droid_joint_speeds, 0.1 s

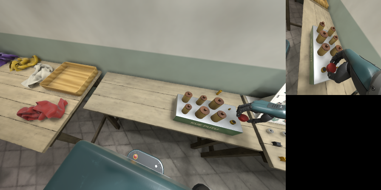R joints 62 84 -68 91 119 -64 -63, 474 -388 158, 1 1 -100, 50 87 1, 28, tips 15 23 124, 24 67 125, 6 66 125, -10 43 56, -22 42 51. Torso joints 708. Base. Camera 119 20 618, 53 21 -82, 36 -93 0

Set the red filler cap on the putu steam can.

[-0.11, -0.01, -0.05, 0.00, 0.02, 0.14, -0.08, 0.87, 0.000, 0.000, 0.000, 0.000, 0.000, 0.000, 0.000, 0.000, 0.000, 0.000, 0.000, 0.000, 0.000, 0.000, 0.000, -0.001, 0.000, 0.000, 0.00]
